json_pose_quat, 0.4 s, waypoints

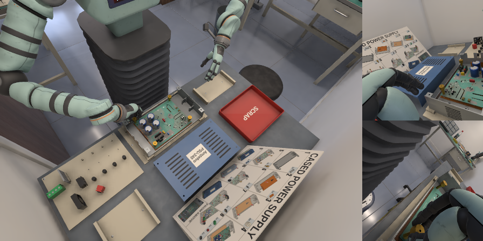R 328 -211 48, 4 3 -100, -8 100 3, 9, tips 12 27 104, 17 47 105, 4 50 105. L 380 123 152, -12 -49 -86, -83 53 -18, 78, tips 12 6 104, 18 -84 105, 3 -85 106. Base. Camera 699 -352 731, -31 37 -88, 65 75 8
{"right": {"position": [0.328, -0.211, 0.048], "rotation": [0.023, -0.042, 0.999, 0.016], "gripper": 0.009, "thumb": [0.012, 0.027, 0.104], "index": [0.017, 0.047, 0.105], "middle": [0.004, 0.050, 0.105]}, "left": {"position": [0.380, 0.123, 0.152], "rotation": [0.174, 0.443, -0.857, 0.198], "gripper": 0.078, "thumb": [0.012, 0.006, 0.104], "index": [0.018, -0.084, 0.105], "middle": [0.003, -0.085, 0.106]}, "base": [0.000, 0.000, 0.000]}

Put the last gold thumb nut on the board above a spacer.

{"right": {"position": [0.328, -0.211, 0.047], "rotation": [0.020, -0.046, 0.999, 0.019], "gripper": 0.008, "thumb": [0.011, 0.026, 0.105], "index": [0.017, 0.048, 0.105], "middle": [0.004, 0.051, 0.105]}, "left": {"position": [0.407, 0.077, 0.166], "rotation": [0.123, 0.436, -0.881, 0.140], "gripper": 0.056, "thumb": [0.012, -0.007, 0.104], "index": [0.018, -0.072, 0.105], "middle": [0.003, -0.074, 0.106]}}
